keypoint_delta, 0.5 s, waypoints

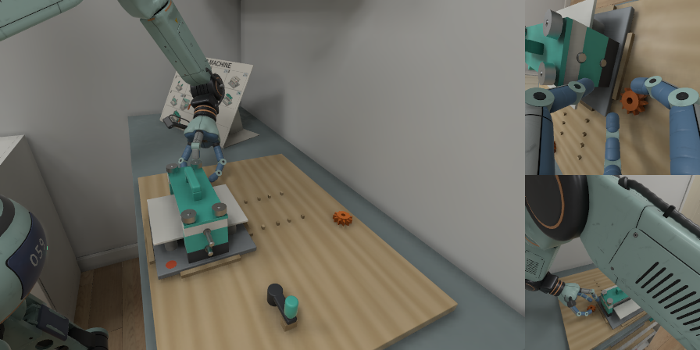R -145 330 587, 0 64 -77, 0 77 64, 50, tips 0 -33 146, 29 16 146, -29 17 147. Base. Camera 1237, 1 49 87, 100 -3 0

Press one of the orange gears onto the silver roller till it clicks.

R501522498498499499499505506t500500500i500500500m499500500 B500500500
